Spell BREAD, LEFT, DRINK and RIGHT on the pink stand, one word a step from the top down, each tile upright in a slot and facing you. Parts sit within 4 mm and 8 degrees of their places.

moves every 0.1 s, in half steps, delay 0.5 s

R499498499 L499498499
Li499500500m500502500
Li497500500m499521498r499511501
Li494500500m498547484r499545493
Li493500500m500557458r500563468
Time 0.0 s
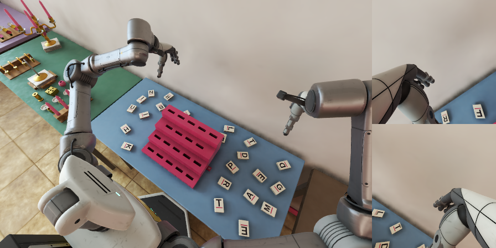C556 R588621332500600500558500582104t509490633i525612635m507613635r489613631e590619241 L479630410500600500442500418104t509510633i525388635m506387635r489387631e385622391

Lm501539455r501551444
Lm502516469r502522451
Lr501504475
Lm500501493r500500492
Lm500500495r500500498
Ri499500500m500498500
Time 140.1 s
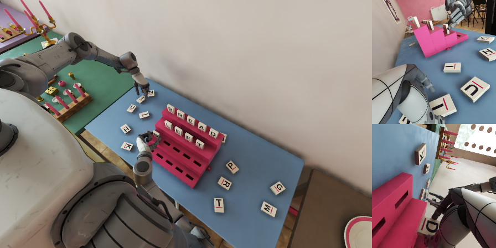C556 R458693356551538577419492558022t514523634i516574635m507548568r489547560e508672237 L424707439486597480419500558036t513485634i516413636m506453580r489457571e380605411

R500500497i501500500
R497498494t500499500i500501500
R494498489t499497500i500503500
R489496483t499493500i500509500m500499504r500499503
R487492473t499493500i500509500m500499506r500497506
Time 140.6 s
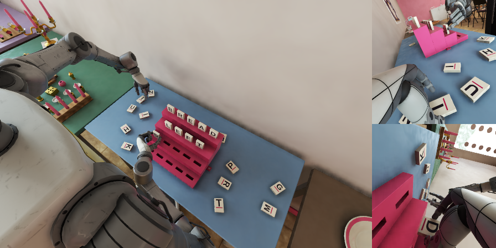C556 R458693356551538577419492558024t514521634i516576635m507548568r489547560e508672237 L424707439486597480419500558036t513485634i516413636m506453580r489457571e380605411

R494488460501504507500t499496500m500500506r500497507
R507486448504510516500t500499500m500500507r500498507
R528486440509514525500t500501500m500500506e507484433
R545488438512518534500r500500503e519476426
R558488442512520540500m500500502e528470429
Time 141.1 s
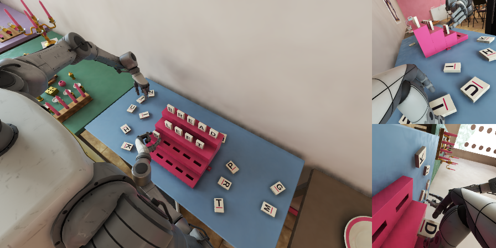C556 R456692353551538577419492558034t513515634i516584635m507547571r489545563e507672235 L424707439486597480419500558036t513485634i516413636m506453580r489457571e380605411

R565486446509520542500e534466435
R573482449507520544500e542460440
R579480451506520545500
R586478453505520549500
R589478456502520552500
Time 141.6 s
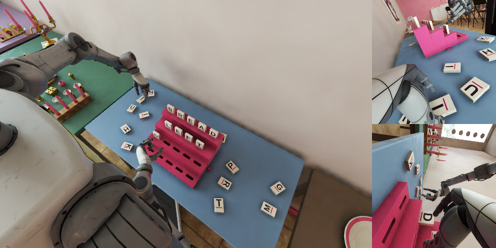C556 R462690340551545574429473565035t513515634i516586635m507547579r489543570e508669221 L424707439486597480419500558036t513485634i516413636m506453580r489457571e380605411

R593476457500520554500e559436452
R595476461497520554500e561430456
R595478464493518552500e556424460
R596482466492518551500e554420463
R597488467489518551500
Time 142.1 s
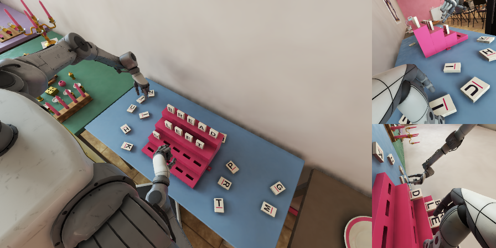C556 R484685326538564567464444574035t513515634i516586635m507547580r489543571e522655201 L424707439486597480419500558036t513485634i516413636m506453580r489457571e380605411

R596494468486518551500
R596502468482520550500
R595512467476520547500e547420493
R593526466473522544500e551422505
R593538466471524541500e551428517
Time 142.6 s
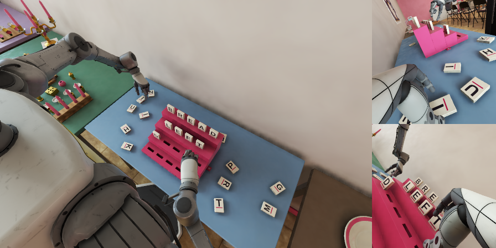C556 R508681316512581558505442581035t513515634i516586635m507547580r489543571e537634190 L425707439486597480419500558036t513485634i516413636m506453580r489457571e380605411

R590554463469526537500e547442527
R583566461468526533500
R565574466472524523500
R548572471477518514500
R527556481484510507500
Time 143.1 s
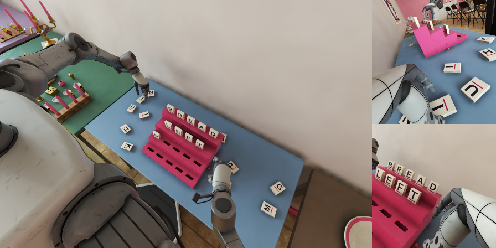C556 R532687307483591539541470586035t513515634i516586635m507547580r489543571e549613188 L425707439486597480419500558036t513485634i516413636m506453580r489457571e380605411

R511536491493506501500
R500516497
hold
hold
hold
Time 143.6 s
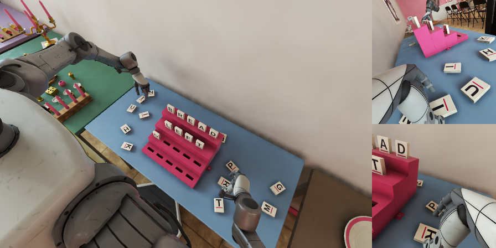C556 R547703300470592524559499581035t513515634i516586635m507547580r489543571e555609194 L425707439486597480419500558036t513485634i516413636m506453580r489457571e380605411

hold
R497506503500498500500t500502500i500497500
R497512506t501505500i500493500
R497520503t501508500i500490500
R497524500t501510500i500493500
R499520499t501508500i500495500
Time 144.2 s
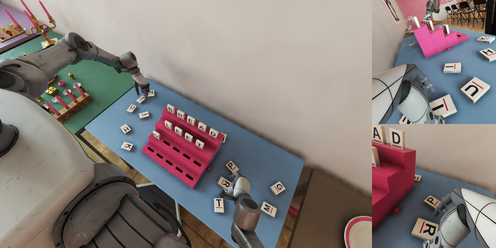C556 R548707299470593522560500580035t513515634i516586635m507547580r489543571e555611196 L425707439486597480419500558036t513485634i516413636m506453580r489457571e380605411

R499510499t499498500
R499504499t500504499i501491498m500500499r500500499
Rt500510497i502485496m500500496r500500497
R499496499t501514497i502483496
R499486499t501516497i502483496m500500497r500500497
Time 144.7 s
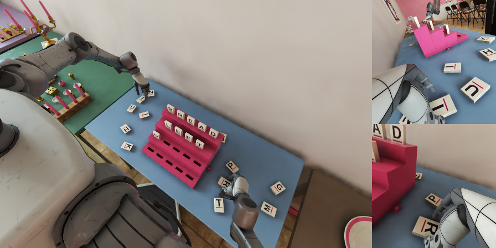C556 R548711300470593522559500580023t514523634i516577635m507547580r489543571e554615197 L425707439486597480419500558036t513485634i516413636m506453580r489457571e380605411

R497472497503498497500t501517497m500500497r500500497
R491458497506496491500t501517496i502485496m500500497r500500497
R475438500514490477500t501517496m500500497r500501497e486486472
R456422502522482463500t501511498i501490498m500500497r500501497e467496454
R445424505527476453500t501513497i501488497m500500497r500501497e454516452
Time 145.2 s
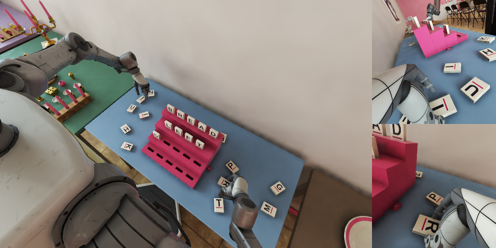C556 R547712300470593522559500580021t514523634i517574635m507547576r489543568e554615197 L425707439486597480419500558036t513485634i516413636m506453580r489457571e380605411

R439436510527476450500t501515497i502486496m500500497r500501497
R435448517524476450500t501516497i502484496m500501497r500501498
R429456523521478448500t501516497r500502499
R425462530519478446500t501516497e470556504
R421466534517478446500t501516496e475560517
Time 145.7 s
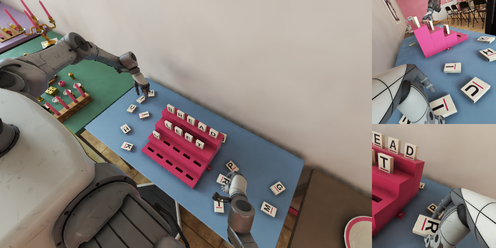C556 R543699300483594529552484584021t514523634i517574635m507548572r489544564e551612190 L425707439486597480419500558036t513485634i516413636m506453580r489457571e380605411

R417470541512476445500t501516496e475570528
R415476549510476445500t501516497e473578538
R414482553505476446500t501516497e472582548
R411486556504478448500t501516497e471580558
R413492557501476450500t501516497e472576565
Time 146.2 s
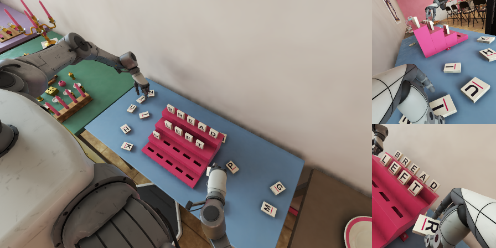C556 R528685306518586547518450585022t514523634i516574635m507548568r489547561e540622184 L425707439486597480419500558036t513485634i516413636m506453580r489457571e380605411

R414498558498476451500t501516497e475570571
R417504558495474453500t501516496e476564578
R417508558494474455500t501516496e479558581
R417514558490472456500t501516496e484550588
R418520557487470456500t501516497e491542595
